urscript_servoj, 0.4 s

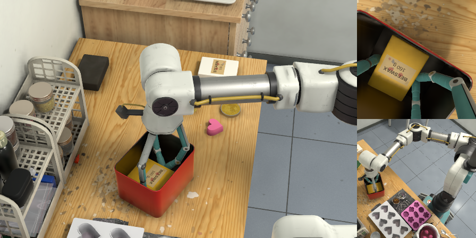R joints 90 -11 -89 84 82 -91 129, 497 269 37, 0 0 -100, 84 -55 0, 44, tips 0 -77 200, 4 1 200, -4 1 200. Torso joints 244. Camera -333 237 1081, 68 0 -73, -1 -100 0
servoj([1.5628, -0.1972, -1.5620, 1.4683, 1.4238, -1.5914, 2.2443])
rq_move(190)
set_thumb([0.000, -0.077, 0.200])
set_index([0.004, 0.001, 0.200])
set_middle([-0.004, 0.001, 0.200])
set_torso([0.244])

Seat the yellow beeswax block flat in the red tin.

servoj([1.5410, -0.1950, -1.5783, 1.4644, 1.4039, -1.5743, 2.2406])
rq_move(180)
set_thumb([0.000, -0.066, 0.202])
set_index([-0.014, -0.008, 0.192])
set_middle([0.013, -0.007, 0.192])
